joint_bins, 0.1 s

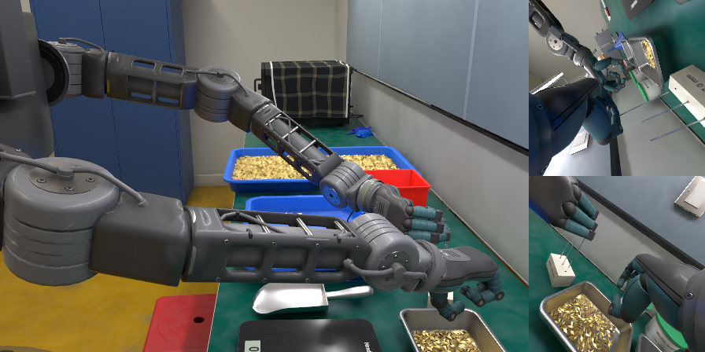R joints 72 13 -85 40 84 -16 -6, 809 -56 96, 36 21 -91, 79 45 42, 6, tips 18 31 107, 18 62 108, 7 43 74, -10 40 66. L joints 81 21 -114 54 73 26 -59, 807 73 156, 98 -11 -13, 10 99 -6, 0, tips 17 -40 106, 19 -50 108, 7 -44 64, -10 -43 57. Torso joints 287. Base. Camera 610 -674 488, -15 94 -31, 99 15 -2

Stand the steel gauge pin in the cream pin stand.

128 128 128 128 128 128 128 18 128 128 128 128 128 128 128 128 128 128 128 128 128 129 128 129 128 128 128 0 128 128 128 128 128 128 128 128 128 128 128 128 128 128 128 128
